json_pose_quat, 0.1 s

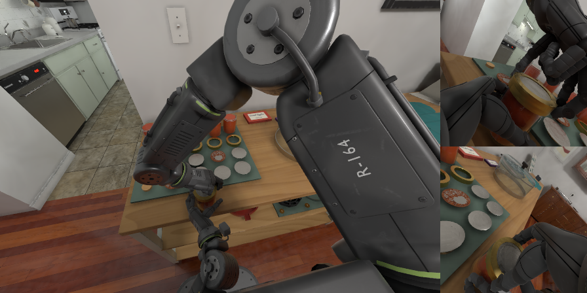R 369 -13 860, 1 -2 -100, 8 -100 2, 69, tips 16 -3 105, 19 80 107, 4 78 106, -9 36 47, -18 35 43. L 366 -12 808, 85 -43 -29, -45 -89 0, 81, tips 12 11 103, 18 -87 105, 3 -90 106, -11 -90 102, -24 -88 86. Base. Head -11 45. Camera 132 -15 1280, 69 -14 -71, -19 -98 0
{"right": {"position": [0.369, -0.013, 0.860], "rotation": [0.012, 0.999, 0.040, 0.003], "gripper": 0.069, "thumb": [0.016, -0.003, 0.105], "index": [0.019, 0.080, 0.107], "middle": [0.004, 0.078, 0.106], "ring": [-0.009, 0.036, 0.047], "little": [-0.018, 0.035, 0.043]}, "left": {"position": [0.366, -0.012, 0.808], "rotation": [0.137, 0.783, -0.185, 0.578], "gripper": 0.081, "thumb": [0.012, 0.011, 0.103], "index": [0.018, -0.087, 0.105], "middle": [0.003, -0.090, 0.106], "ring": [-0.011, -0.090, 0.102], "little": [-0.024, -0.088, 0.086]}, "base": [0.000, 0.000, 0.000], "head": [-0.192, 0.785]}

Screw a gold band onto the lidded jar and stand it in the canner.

{"right": {"position": [0.368, -0.014, 0.880], "rotation": [0.010, 0.999, 0.041, 0.001], "gripper": 0.055, "thumb": [0.012, 0.032, 0.104], "index": [0.018, 0.068, 0.109], "middle": [0.005, 0.061, 0.104], "ring": [-0.009, 0.035, 0.047]}, "left": {"position": [0.366, -0.013, 0.808], "thumb": [0.012, 0.011, 0.104], "index": [0.018, -0.090, 0.104]}}
